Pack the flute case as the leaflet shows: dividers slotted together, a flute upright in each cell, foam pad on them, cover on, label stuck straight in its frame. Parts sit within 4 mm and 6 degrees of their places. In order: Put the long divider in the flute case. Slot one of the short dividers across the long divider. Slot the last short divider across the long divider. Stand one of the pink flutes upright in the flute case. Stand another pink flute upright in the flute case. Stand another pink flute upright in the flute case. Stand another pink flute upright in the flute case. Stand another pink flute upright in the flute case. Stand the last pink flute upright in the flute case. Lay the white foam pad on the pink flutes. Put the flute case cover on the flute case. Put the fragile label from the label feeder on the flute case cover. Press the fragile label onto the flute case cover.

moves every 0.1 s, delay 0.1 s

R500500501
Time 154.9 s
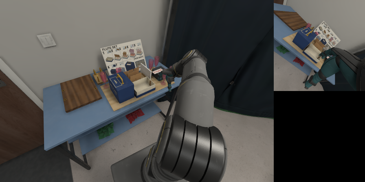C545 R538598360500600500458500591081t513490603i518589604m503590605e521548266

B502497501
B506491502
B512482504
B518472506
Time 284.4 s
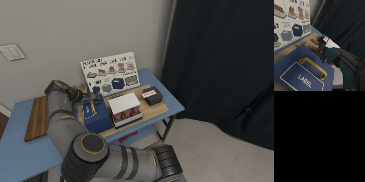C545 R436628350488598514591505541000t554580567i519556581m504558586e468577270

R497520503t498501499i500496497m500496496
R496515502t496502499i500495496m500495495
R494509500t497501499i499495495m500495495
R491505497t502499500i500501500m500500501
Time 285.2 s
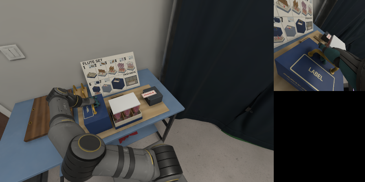C545 R431637350488598514591505541000t553581567i519552577m504553582e465582271

hold
hold
Ri500495492m500494491
R501501501
Ri500495491m500495490
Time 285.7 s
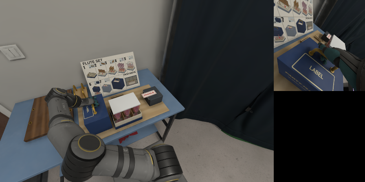C545 R431637349488598514591505541000t554580567i519549574m504550578e465582271

Ri500495491m500495490
R502501502i500495491m500495490
R502502502i500495491m500494490
R503502502i500499499m500499499
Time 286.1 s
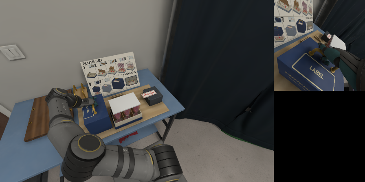C545 R431637350488598514591505541000t554580567i519543563m504544565e465582271

R503502502t499501500i500500499m500500499
R503502502t498501500i500500498m500500498
R503502502t497501500
R503502502i500500496m500500495
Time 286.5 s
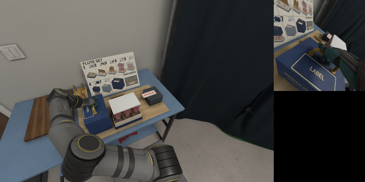C545 R431638350488598514591505541000t553581567i519542559m504542562e465582271

R502502502t500500501i500500496m500500495
Rt502499501i500500495m500500495
Ri500500495m500500495
R501501501i500501496m500501495
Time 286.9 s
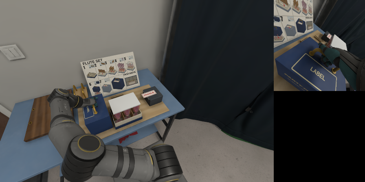C545 R432638350488598514591505541000t553581567i519542555m504542557e465582271

Ri500501496m500501495
Ri500501496m500501495
hold
Ri501501496m500501495
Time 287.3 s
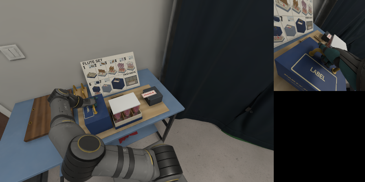C545 R432638351488598514591505541000t554581567i519541551m504541552e465582271

R500499500
R499493499501500498500m500501496
R499484498502499496500i500501497
R498472496503499494500m500501497
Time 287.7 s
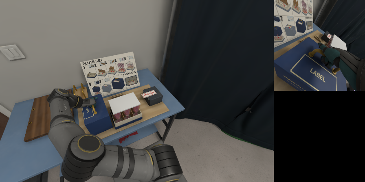C545 R432638350489598514591504541000t554581567i520540549m504540549e465582271

R498464494503497493500t498501500i500501498
R498456491503493494500i500501498m500501498
R498450488502488496500e513480489
R499446485501484498500i500501498m501501498e519473486
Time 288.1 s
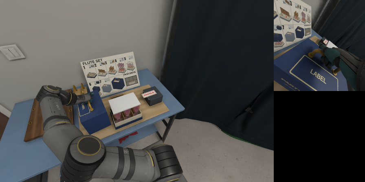C545 R431625348495598518589496546000t553581567i519540548m504539548e466581270

R499445484500482499500
R500446484500481499500i500501498
R501448485500481500500m500501498
R505455488500481500500i500501499
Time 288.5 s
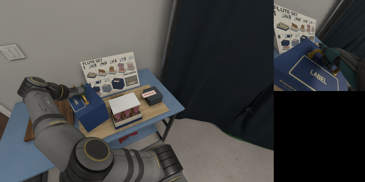C545 R430607342493598517577495564000t552582567i519539547m505538547e473572265

R511464493500481500500
R518474499500481500500
R524483503500481500500m500501498
R530490507500481500500e546472496
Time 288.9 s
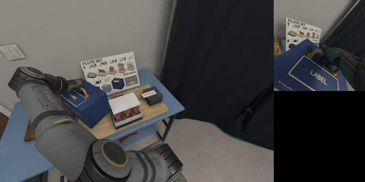C545 R434594340489598515560495580000t552582567i519539547m505538546e483564260

R533496510500481499500
R535499512500480499500
R535501513500480499500
R535502512499481500500
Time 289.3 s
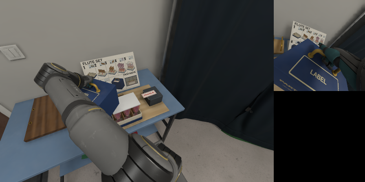C545 R445593342486598512540494592000t552582567i519539547m505538545e499555259

R535501512500481500500
R534500512500481500500
R533499512500481500500
R532500512500482499500
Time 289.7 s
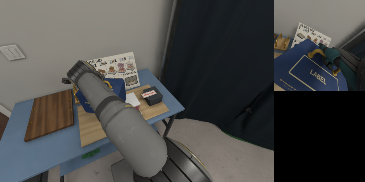C545 R456594346483598508517495598000t552582567i519539547m505538545e511552256

R530500512500481499500
R528500511500481500500
R527500511500481500500
R526500511500481500500t499500500
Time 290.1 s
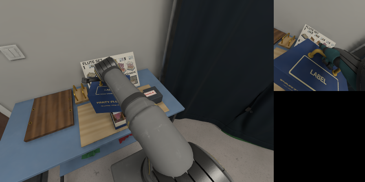C545 R466594350482598504494495600000t552582567i519539547m505538545e518552254

R524501510500481500500
R521500510500482500500
R519501509500484500500
R516500507500487500500
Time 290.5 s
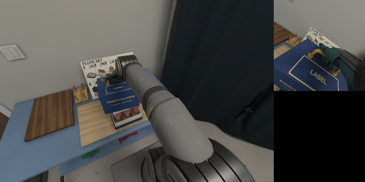C545 R474594353481598500472495596000t551582567i519539547m505538545e523551256

R513500506500489500500
R510500504500492500500
R506500503500495499500
R503500502
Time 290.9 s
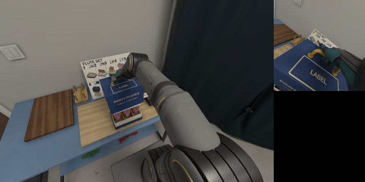C545 R478595354481598498461494592000t551582567i519539547m505538545e526551258

R502499502500499500500
R501499501
hold
hold
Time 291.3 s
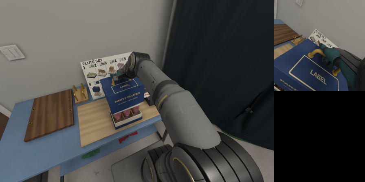C545 R479595354482598498459494591000t551582567i519539547m505538545e526550259

hold
hold
hold
hold
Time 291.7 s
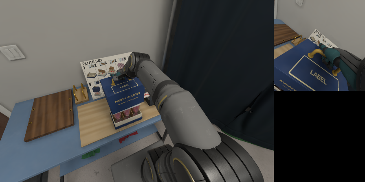C545 R479595354482598498459494591000t551582567i519539547m505538545e526550259

hold
hold
R500500501
hold
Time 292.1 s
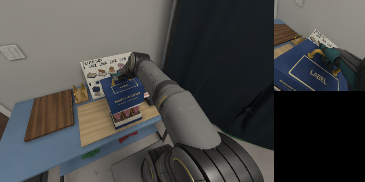C545 R479595354482598498459494591000t551582567i519539547m505538545e526550259

hold
R500502500499501500500
R499504499499502501500
R499505499499503501500
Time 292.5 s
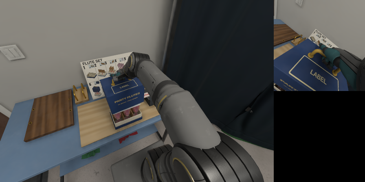C545 R479595354482598497460495591000t551582567i519539547m505538545e526550259

R500504499
R500507500500501501500
R500511501
R500515501
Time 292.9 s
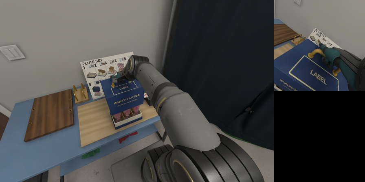C545 R478598354480598497462495592000t551582567i519539547m505538545e526551258

R501517501
R501521501
R501525501
R500531501
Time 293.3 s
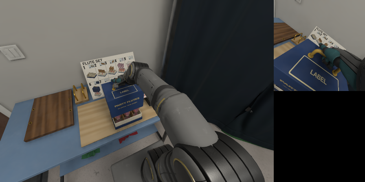C545 R478604354480598497462495592000t551582567i519539547m505538545e526550259

R500535501
R500534501
R500530501
R501522500
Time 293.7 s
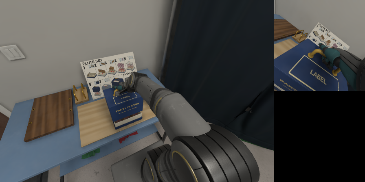C545 R478616354480598497462495592000t551582567i519539547m505538545e526550261

R500515500
hold
R500503501
hold
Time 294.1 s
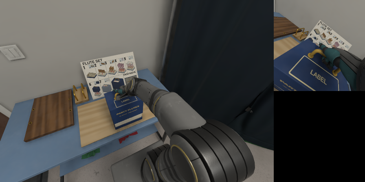C545 R478621354480598497462495592000t551582567i519539547m505538545e526550263

hold
hold
hold
hold
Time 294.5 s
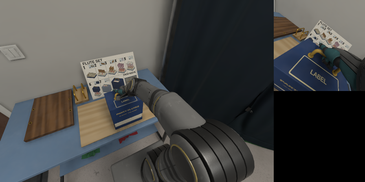C545 R478621354480598497462495592000t551582567i519539547m505538545e526550263

R501500500500501500500
R502501500500502500500
R502502500
R501503501
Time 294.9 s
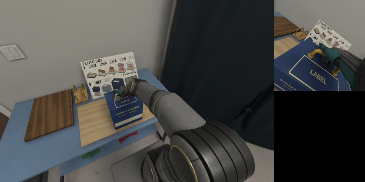C545 R478621354480598498463495593000t551582567i519539547m505538545e526550263

R500504501
R500505501
R500505501
R500506501
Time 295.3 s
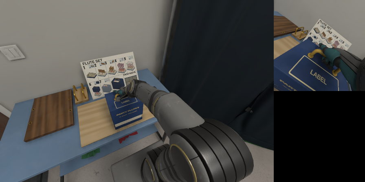C545 R478623354480598498463495593000t551582567i519539547m505538545e526550264

R500506501
R500506501
R500505501
R500504501
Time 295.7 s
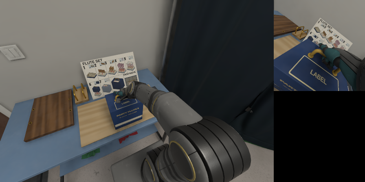C545 R478625354480598498463495593000t551582567i519539547m505538545e526549265

hold
hold
hold
R501503501
R501507502
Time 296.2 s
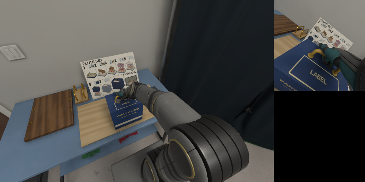C545 R478626354480598498463495593000t551582567i519539547m505538545e525549265

R500512502
R500514501
R500513500
R501512500
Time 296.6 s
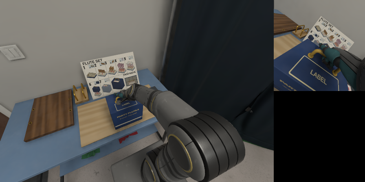C545 R478630354480598498463495593000t551582567i519539547m505538545e525549268

R501508501
R500506501
hold
hold
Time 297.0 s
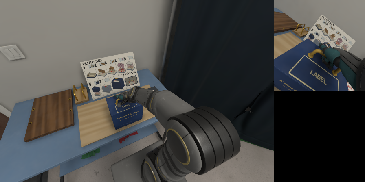C545 R478633354480598498463495593000t551582567i519539547m505538545e525549270

Rt503499500
Rt503498500
hold
Ri500501499m500501499
Rt501499501i500499508m500498510
R501499500t500500501i499507528m500506531
R502498498i500525539m500530547
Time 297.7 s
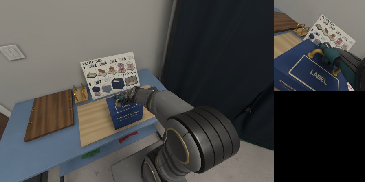C545 R478633354480598498463495593000t553581567i519538550m505536549e525549270

R502496496t501500500i500532533m499534539
R503496495i501525517m498529521
R501500497i501513504m500527510
R500499500m501521506
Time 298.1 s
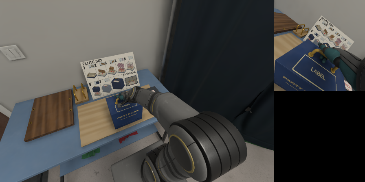C545 R479631353480598499463494593000t554581567i519566588m504561589e526549268

R499497501i500501500m501520506
R498494503m501515504
R497491506m500510503
R497484507m500504502
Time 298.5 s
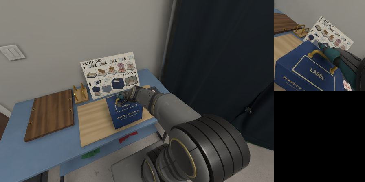C545 R479630353480598498463494593000t554581567i519567588m505581595e526549266

R498478505m499492499
R499472503m499488498
R500472502
R500475502m500494499
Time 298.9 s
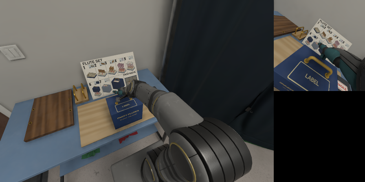C545 R478622354480598498463495593000t554581567i519567588m504575594e526549264

R501482501
R500489501
hold
hold
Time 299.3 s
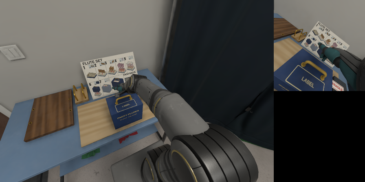C545 R478616354480598498463495593000t554581567i519567588m504571593e526550262

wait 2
Rt506492505i500502505m500501501
Rt510470520i499509514m500504505
Rt497443534i499517516m500510509
Rt467424534i499518511m500515510
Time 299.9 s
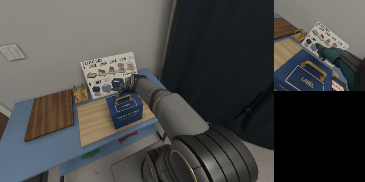C545 R478616354480598498463495593000t562567577i519573598m504573596e526550262

Rt454434521m499514507
Rt462460507i499505500
Rt480478498
Rt489491497m500501500
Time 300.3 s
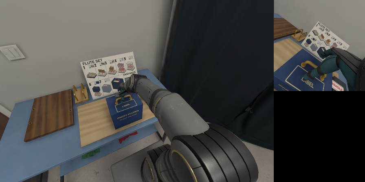C545 R478616354480598498463495593080t521497605i518589604m503589605e526550262

R501500502499499499500t493501499i500495501m500497500
R503498506498496494500t495510500i500489501m500491500
R506496512496492488500t498512501i500488501m500488500
R509493519495486479500i500491500m500488500
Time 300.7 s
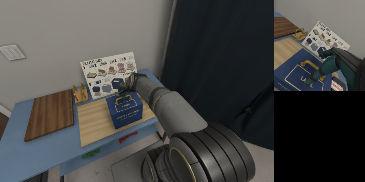C545 R479616355484599496461497592074t513496604i517581606m503584605e525550263

R512492525493482473500t500508501i500492499m500488500
R514491529491479468500t500506499i500490499m500488500
R517492532490477466500t500502498i500490500m500488500
R518495532488475465500t500505499i500488500m500488500
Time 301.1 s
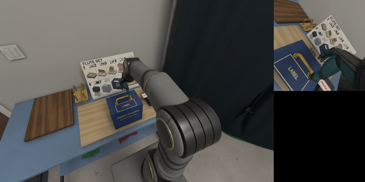C545 R484613363517598487445521581050t513506605i517570605m503569605e521549275

R518499532486474466500t500510500i500495500m500495500
R519504532484474468500t500511500i500495500m500495500
R519508533482474470500t500503500i500499500m500499500
R520514533479474472500t501508499i500491499m500494499
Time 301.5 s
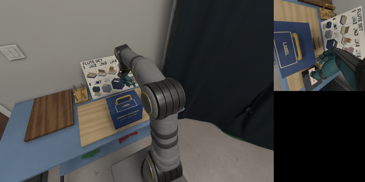C545 R492612374558580483438556555033t513515605i517562605m503561605e514553295

R520519532476474473500t500501500i500498500m500499500
R521525531475474474500t500506499i500496499m500498499
R520529530474475476500t501520495i500489497m500494498
R518536525477478479500t500503500i500499500m500499500
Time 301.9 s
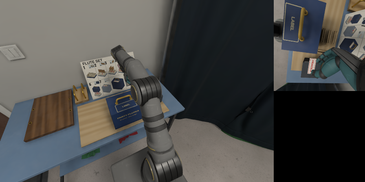C545 R500618385584552487450585516026t513519604i517557605m503558605e507567316

R513543519480482482500t500498501i500504501m500502501
R507551510487488488500
R501556503493493493500
R497555497
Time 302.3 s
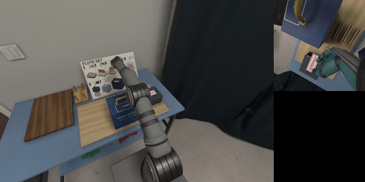C545 R505633391594533496467594487024t513521604i517558605m503558605e500585328

R496550495
R496538496t500499500
R498526497
R499514498
